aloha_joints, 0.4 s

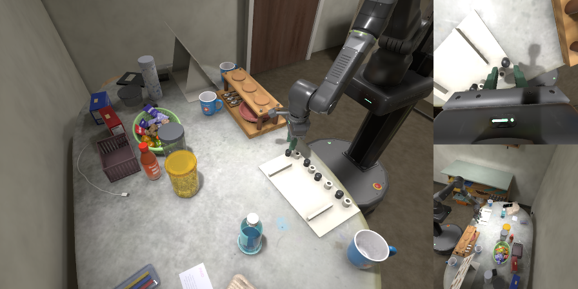R joints -17 57 86 0 36 42, 567 84 75, 0 0 -100, -43 -90 0, 34. Torso joints 514. Base. Camera 1053 553 748, -25 -64 -73, -91 41 -5
[-0.291, 1.000, 1.505, -0.002, 0.637, 0.740, 0.31, 0.514, 0.000, 0.000, 0.000]

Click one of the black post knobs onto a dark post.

[-0.289, 1.020, 1.500, -0.002, 0.622, 0.738, 0.31, 0.514, 0.000, 0.000, 0.000]
